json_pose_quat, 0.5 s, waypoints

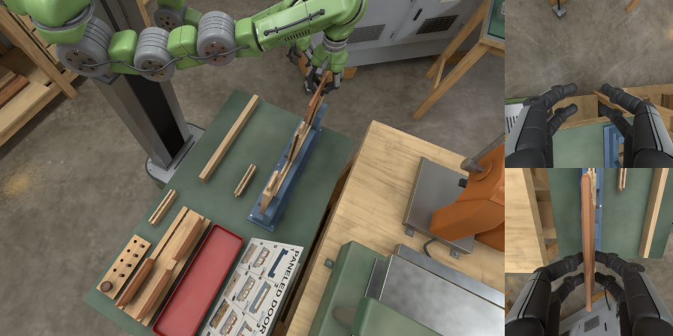R 641 108 352, 5 -2 -100, -100 -1 -5, 9, tips 18 -11 145, 18 13 146, -18 13 146, -18 -12 145. L 496 391 169, 26 24 -94, 97 -7 25, 34, tips 19 25 146, 18 -25 146, -18 -26 147, -18 25 147. Base. Camera 712 -497 972, -19 38 -91, 88 47 1
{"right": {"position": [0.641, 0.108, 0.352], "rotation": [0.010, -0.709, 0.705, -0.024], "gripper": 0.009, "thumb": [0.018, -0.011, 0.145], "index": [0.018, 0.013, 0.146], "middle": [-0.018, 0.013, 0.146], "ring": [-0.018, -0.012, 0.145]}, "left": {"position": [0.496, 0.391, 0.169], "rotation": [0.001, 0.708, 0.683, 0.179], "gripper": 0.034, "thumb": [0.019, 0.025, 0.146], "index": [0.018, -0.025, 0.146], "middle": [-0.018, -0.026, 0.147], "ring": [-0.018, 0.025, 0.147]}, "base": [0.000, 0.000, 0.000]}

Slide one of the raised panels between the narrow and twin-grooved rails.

{"right": {"position": [0.642, 0.106, 0.346], "rotation": [0.015, -0.709, 0.705, -0.025], "gripper": 0.000, "thumb": [0.018, 0.020, 0.126], "index": [0.018, -0.033, 0.109], "middle": [-0.018, -0.033, 0.110], "ring": [-0.018, 0.031, 0.114]}, "left": {"position": [0.496, 0.391, 0.170], "rotation": [0.000, 0.708, 0.683, 0.180], "middle": [-0.018, -0.025, 0.146]}}
